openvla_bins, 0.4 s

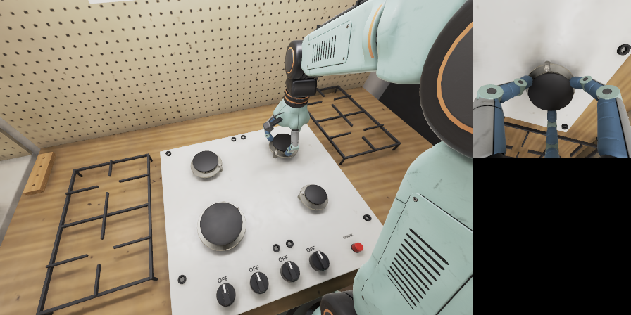R 147 -51 602, 1 61 80, -16 -79 60, 68, tips 0 -43 146, 34 20 146, -38 22 147. Base. Head -17 53. Camera 1350, 0 -61 -79

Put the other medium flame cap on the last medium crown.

128 128 128 128 128 128 136 128 114 130 149 137 134 105 138 133 128 128 128 128 128
